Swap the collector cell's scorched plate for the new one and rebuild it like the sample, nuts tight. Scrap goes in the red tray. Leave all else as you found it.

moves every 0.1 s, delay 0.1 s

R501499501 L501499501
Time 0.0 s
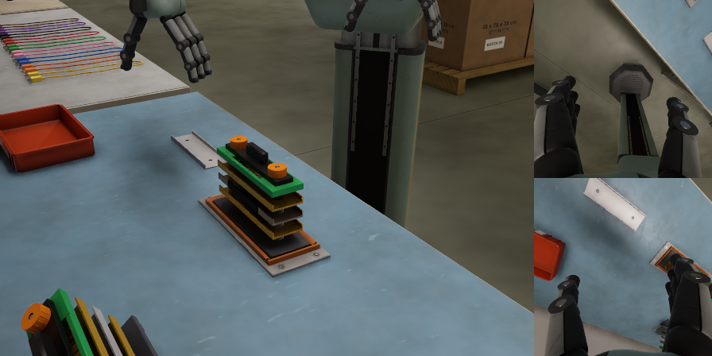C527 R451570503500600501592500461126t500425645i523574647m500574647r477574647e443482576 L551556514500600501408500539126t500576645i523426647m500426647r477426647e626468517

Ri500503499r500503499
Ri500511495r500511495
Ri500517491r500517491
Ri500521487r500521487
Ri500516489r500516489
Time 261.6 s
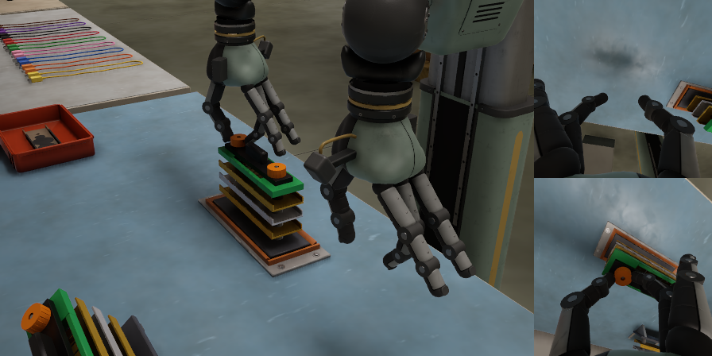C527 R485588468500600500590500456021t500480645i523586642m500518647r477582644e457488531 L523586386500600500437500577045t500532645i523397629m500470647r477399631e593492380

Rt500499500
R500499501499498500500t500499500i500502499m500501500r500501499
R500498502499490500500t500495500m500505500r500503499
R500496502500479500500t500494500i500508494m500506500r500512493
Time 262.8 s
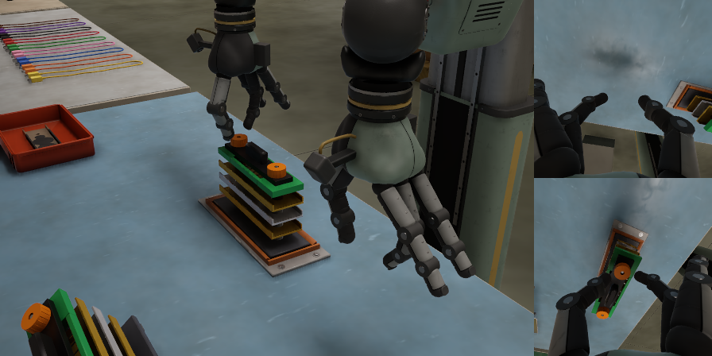C527 R485584469500600500548500588033t500473645i523595636m500524647r477600632e462477531 L523586386500600500437500577045t500532645i523397629m500470647r477399631e593491380

R500499501500441500500i500504497r500503497
R500499502500441501500r500502498
R500499501500442501500i500504497
R500500502500441500500i500504496e511488496
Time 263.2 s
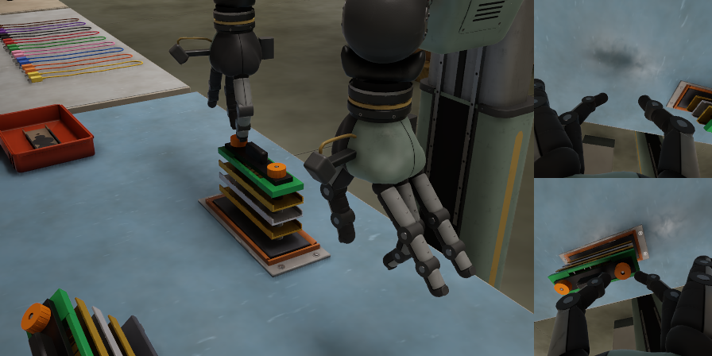C527 R485584469500600500463500593033t500473645i523598633m500524647r477603629e465471530 L523586386500600500437500577045t500532645i523397629m500470647r477399631e593491380

R500502502500442500500i500504496
R500503501499442501500
R501505501499442500500
R501506501500442500500e512493491
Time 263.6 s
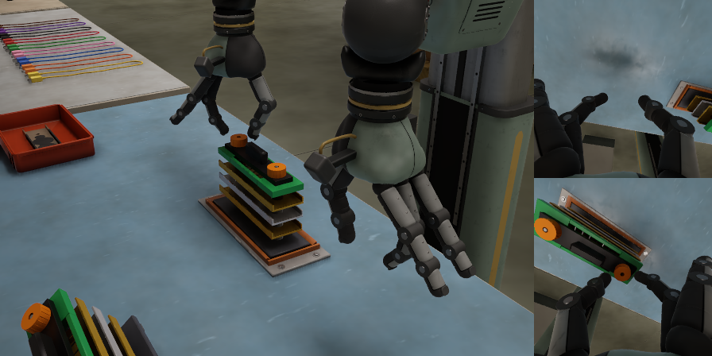C527 R485585469500600500405500530033t500473645i523598633m500524647r477603629e470467529 L523586386500600500437500577045t500532645i523397629m500470647r477399631e593491380

R500506501500441501500e514492490
R500504501500447501500e513493491
R501502502500466500500
hold
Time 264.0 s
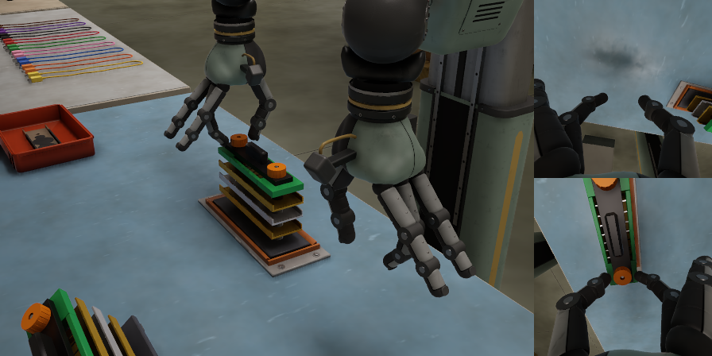C527 R485588469500600501412500452033t500473645i523598633m500524647r477603629e475463525 L523586386500600500437500577045t500532645i523397629m500470647r477399631e593491380

R500500502
hold
hold
hold
Rt500504500m500496500
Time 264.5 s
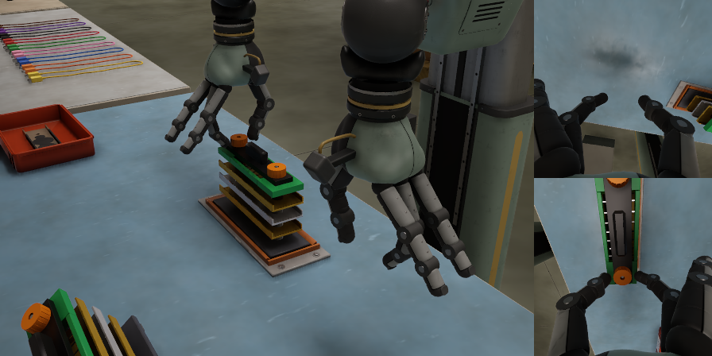C527 R485588469500600500415500448033t500473645i523598633m500524647r477603629e476463525 L523586386500600500437500577045t500532645i523397629m500470647r477399631e593491380

Rt500506500m500495500
R500499501m500495500
Rt500506500m500495500
Rt500501500m500495500
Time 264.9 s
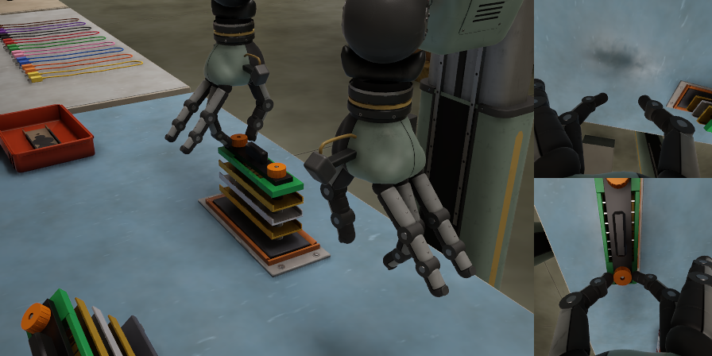C527 R485588469500600500414500448025t500478645i523598633m500520647r477603629e476463525 L523586386500600500437500577045t500532645i523397629m500470647r477399631e593491380

R501499501499502500500t500502499m500498499
R500499501499508500500t500508497i500503497m500490496r500498502
R500500502500517500500t500514495i500499500m500481492r500494505
R501499501500534500500t500518493i500497503m500476489
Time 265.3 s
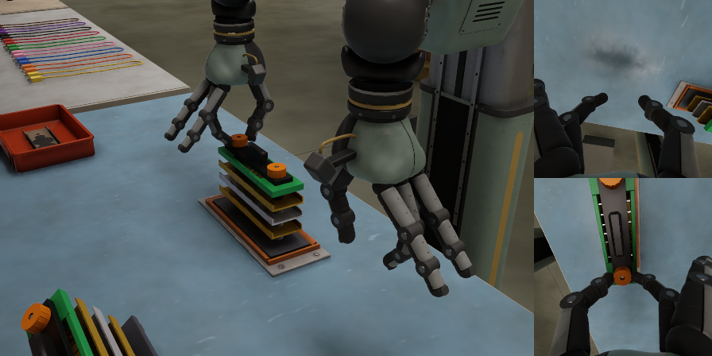C527 R485588469500600500410500456021t500479645i523598633m500518646r477602630e475463525 L523586386500600500437500577045t500532645i523397629m500470647r477399631e593491380

R501499501500550500500i500495503m500477490r500494505
R500499501500557499500i500496503r500494505e488512503
R500499501500559499500i500495503r500493505
R500499501500559500500i500493504r500493505
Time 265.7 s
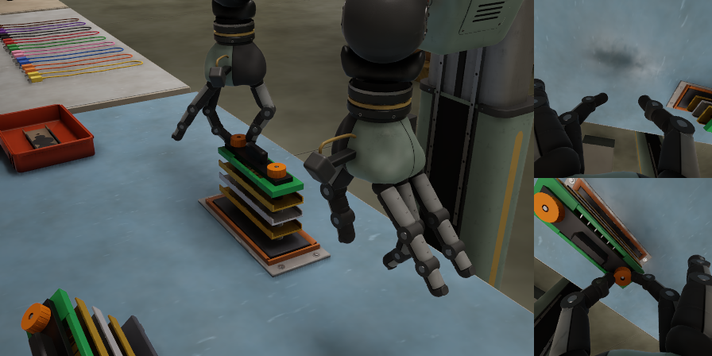C527 R485588469500600500404500529019t500480645i523592638m500517646r477595636e471467527 L523586386500600500437500577045t500532645i523397629m500470647r477399631e593491380

R500499502500559500500i500495503r500493504
R500499502500559500500i500494503r500493504e490512503
R500499501500560499500i500494503r500494503
R501499501500559499500r500494503
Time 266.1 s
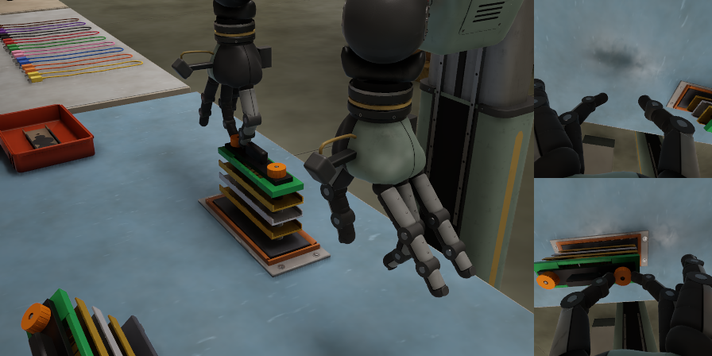C527 R485588469500600500462500593019t500480645i523585642m500517646r477586641e466473528 L523586386500600500437500577045t500532645i523397629m500470647r477399631e593492380

R500499501500558500500i500495502r500494503e491512502
R500499501500559500500
R501499501500560500500i500497501r500496502
R500499501500559500500e493512502
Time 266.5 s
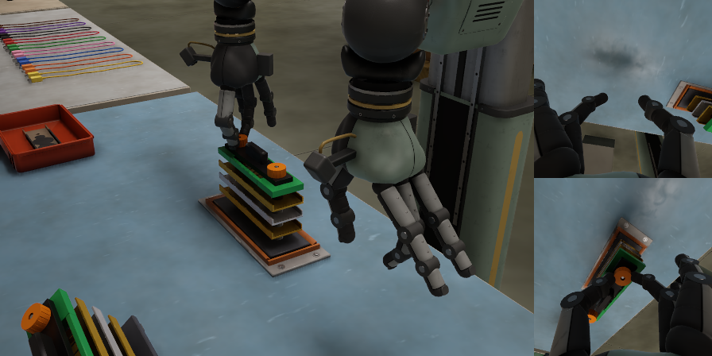C527 R485588469500600500548500588019t500480645i523579644m500517646r477580644e461479530 L523586386500600500437500577045t500532645i523397629m500470647r477399631e593491380

R500499502499559500500
R500499502500559500500
R500499501500559499500e494512500
R501499501500559499500
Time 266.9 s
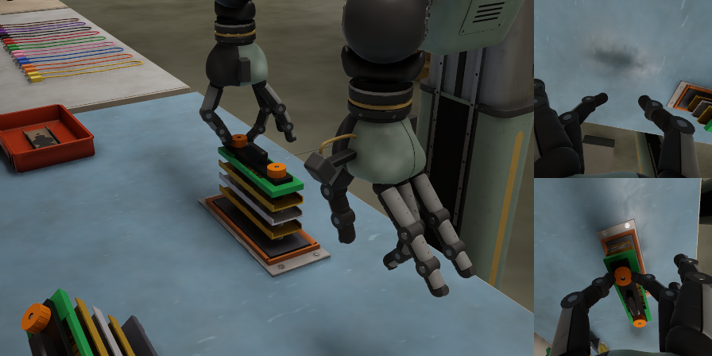C527 R485588468500600500598500518019t500481645i523578645m500518646r477578645e458485531 L523586386500600500437500577045t500532645i523397629m500470647r477399631e593492380

R501499502500555500500 L500499502
R501499502500535500500
R501499501500513500500
hold
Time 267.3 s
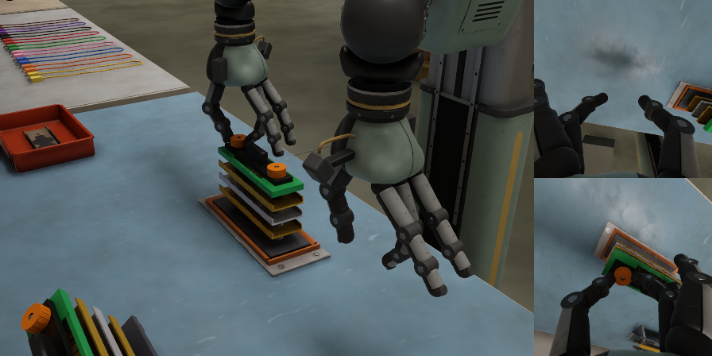C527 R485588468500600500590500455019t500480645i523578645m500517646r477578645e456489531 L523586386500600500437500577045t500532645i523397629m500470647r477399631e593491380

hold
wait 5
Rt500508498m500488496
R501498501499499500500t500501500m500499500
Rt500499500m500501500
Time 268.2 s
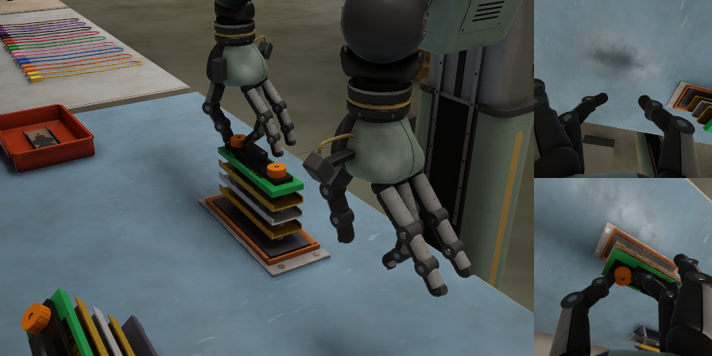C527 R485588468500600500590500456020t500480645i523578645m500518646r477578645e456489531 L523586386500600500437500577045t500532645i523397629m500470647r477399631e593491380

R501499502
Rt500500499m500501499
R501499501500498500500t500500499
R501498501500490500500t500496499i500502499m500505500r500502499
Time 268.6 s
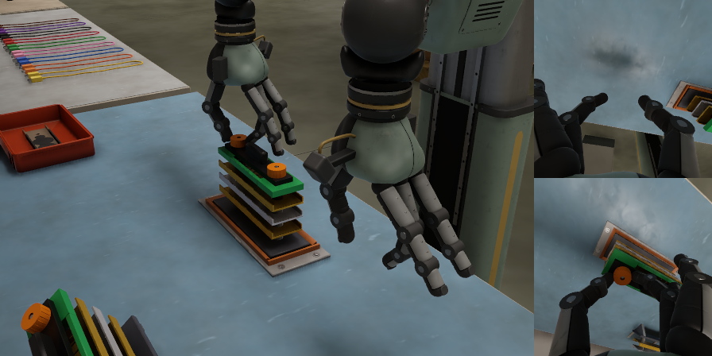C527 R485588468500600500590500456024t500478645i523578645m500520646r477578645e456489531 L523586386500600500437500577045t500532645i523397629m500470647r477399631e593491380

R501496501500479501500t500495499i500512494r500513493
R501493502500463501500t500495500i500514492r500516490e506486499
R500492502500450501500t500498500i500516490r500516489e508482500
R500492502500444500500i500514490r500513491e507484501
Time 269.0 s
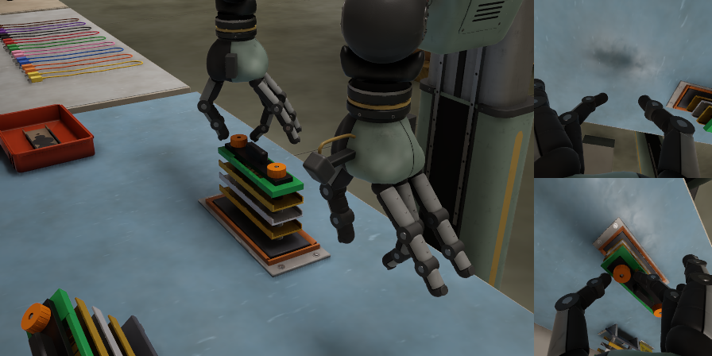C527 R485586468500600500600500497033t500473644i523589639m500524646r477590638e457486531 L523586386500600500437500577045t500532645i523397629m500470647r477399631e593491380

R500493502500441500500t500501500i500511492r500510493e507486500
R500495502500441501500e508486498
R501498501500442501500r500502498e508488497
R501500501500442501500i500501499
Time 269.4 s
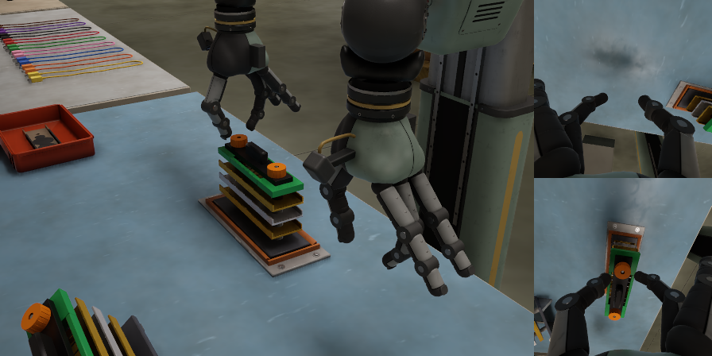C527 R485584469500600500566500575033t500474644i523602630m500524646r477602630e461479531 L523586386500600500437500577045t500532645i523397629m500470647r477399631e593491380

R500499501500441500500
R499499502500442500500r500503497e508487498
R500499502499442501500
R500499501499441501500
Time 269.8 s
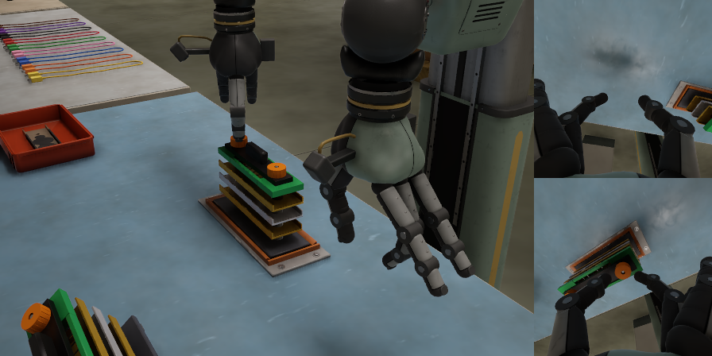C527 R485584469500600500485500599033t500474644i523602629m500524646r477600632e464474530 L523586386500600500437500577045t500532645i523397629m500470647r477399631e593491380

R500500501500441500500
R500501501500442500500e512489495
R501503501500442501500
R501505502500441501500
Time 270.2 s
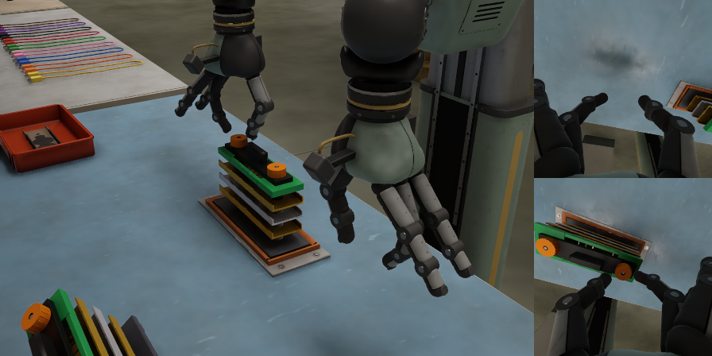C527 R485584468500600500414500551033t500474644i523602629m500524646r477600631e468468529 L523586386500600500437500577045t500532645i523397629m500470647r477399631e593491380

R501506502500441501500
R500506501499442500500
R499505501500446500500e512493491
R500503501500467500500
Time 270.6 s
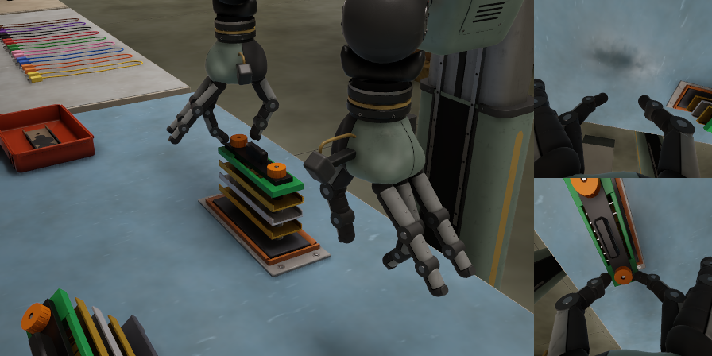C527 R485587468500600500406500466033t500474644i523602629m500524646r477600631e473465526 L523586386500600500437500577045t500532645i523397629m500470647r477399631e593492380

R501500501
hold
R500499502500500500500
hold
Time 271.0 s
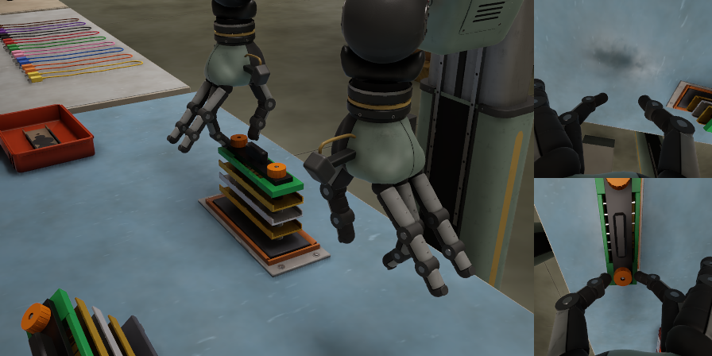C527 R485588468500600500415500448033t500474644i523602629m500524646r477600631e475463525 L523586386500600500437500577045t500532645i523397629m500470647r477399631e593491380

hold
Rm500499500r500502498
R501499502499501500500t500504500m500496500
hold
R500499502m500496500
Rt500504500m500495500
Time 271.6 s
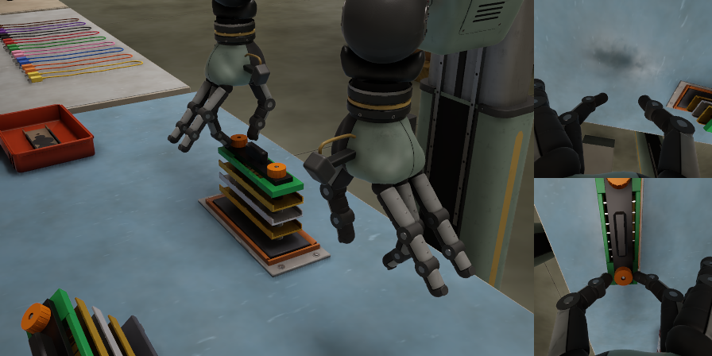C527 R485588469500600500414500448028t500476644i523602629m500522646r477600632e475463525 L523586386500600500437500577045t500532645i523397629m500470647r477399631e593491380

R500499501500501500500t500504500m500501500
R500500501500507500500t500499501m500499500
R500500501500517500500t500504499i500498502m500490497r500502498
R500499501500535500500t500511496i500494505m500481493r500499501
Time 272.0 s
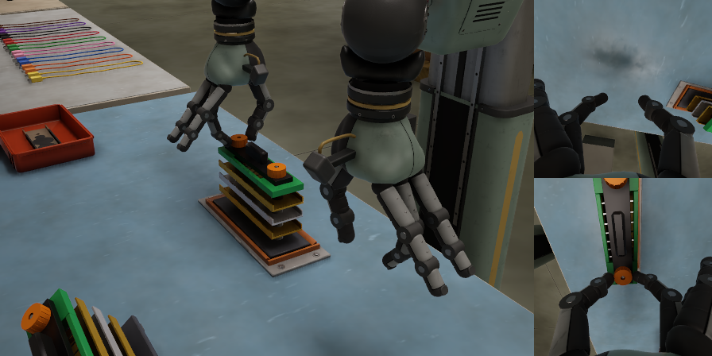C527 R485588469500600500412500452025t500478645i523602629m500521647r477600632e475464526 L523586386500600500437500577045t500532645i523397629m500470647r477399631e593491380

R500499502500550500500t500515494m500476490r500495504
R501499502500557499500t500515494i500494505r500494505e488512503
R501499502500559499500t500516494i500494505r500493505
R501499502500560500500i500493505r500494504
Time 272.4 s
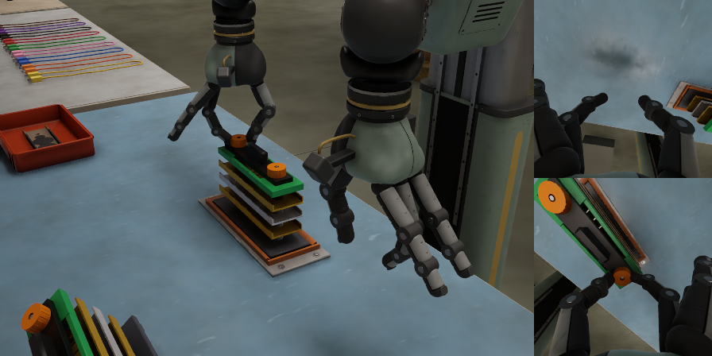C527 R485588469500600500401500517020t500480644i523597634m500517646r477596635e470468527 L523586386500600500437500577045t500532645i523397629m500470647r477399631e593491380

R501499502500559500500i500493505
R501499502500559499500i500494504r500495503e490513503
R501499502500560499500i500494504m500478490r500494503
R501499501500559500500
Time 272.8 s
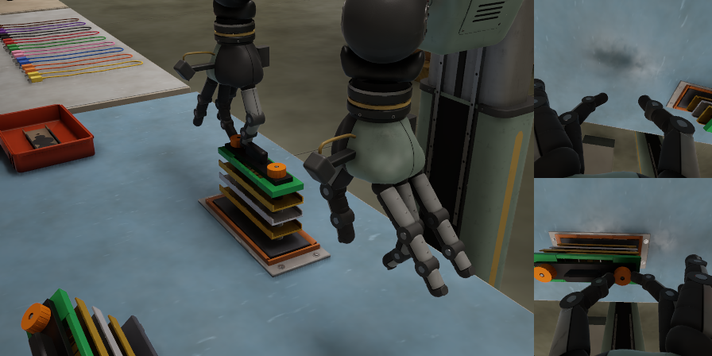C527 R485588469500600500452500588019t500480644i523589640m500517646r477589640e465473529 L523586386500600500437500577045t500532645i523397629m500470647r477399631e593491380

R501499501500559500500r500495503
R501499501499560499500r500494503e492512502
R501499501499558499500
R501499501500559500500
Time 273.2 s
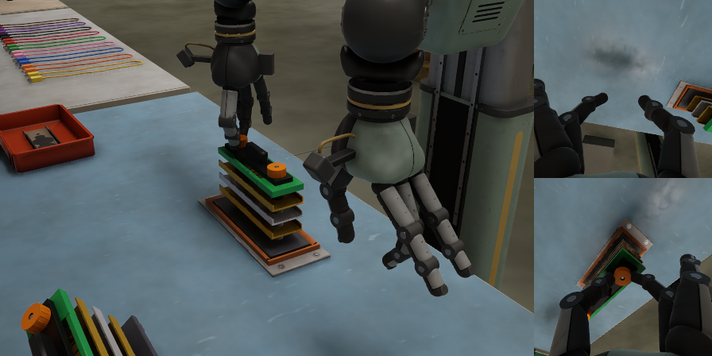C527 R485588469500600500538500592019t500480644i523585642m500517646r477582643e461479530 L523586386500600500437500577045t500532645i523397629m500470647r477399631e593491380

R501499501500559499500
R500499501500560499500e494512501
R500499501500559500500
R500498501500559500500
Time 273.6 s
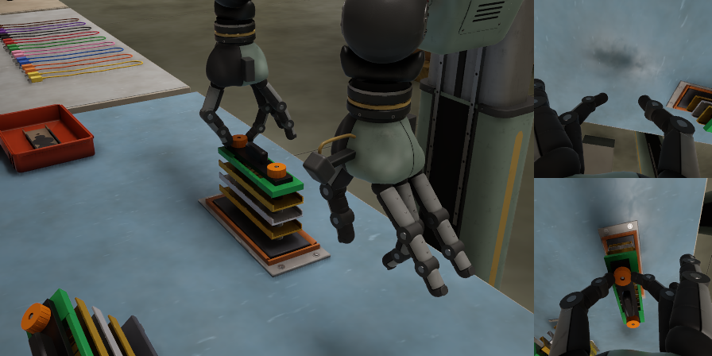C527 R485588469500600500596500529019t500480644i523585643m500517646r477579645e458485531 L523586386500600500437500577045t500532645i523397629m500470647r477399631e593491380

R500498501500555499500
R500499501500535500500
R500499502500513500500
hold
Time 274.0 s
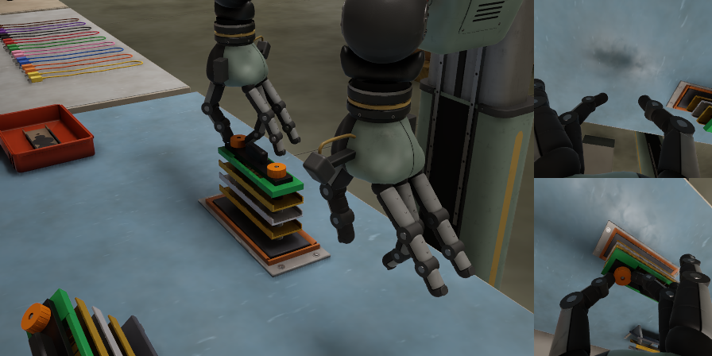C527 R485588468500600500590500457019t500480644i523585643m500517646r477579645e456490531 L523586386500600500437500577045t500532645i523397629m500470647r477399631e593491380

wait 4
R500498502
hold
hold
Rt500507498m500488496
R500498502500499500500t500499500m500499500
Rm500501500
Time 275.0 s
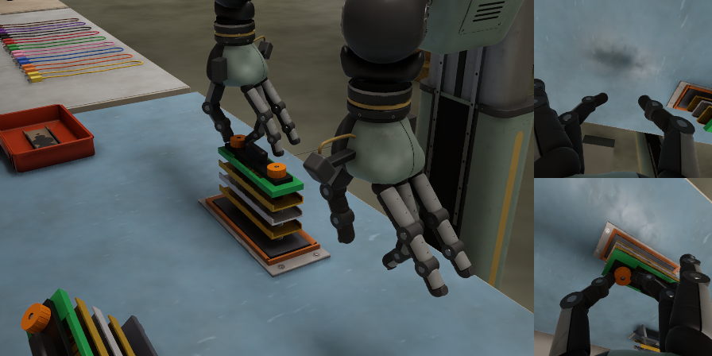C527 R485588468500600500589500455020t500480644i523585643m500518646r477579645e456490531 L523586386500600500437500577045t500532645i523397629m500470647r477399631e593491380

R500499502t500499500
Rm500500499
R500499501499498501500t500499500e502497499
R500498501499490501500t500496500m500502499e503494499
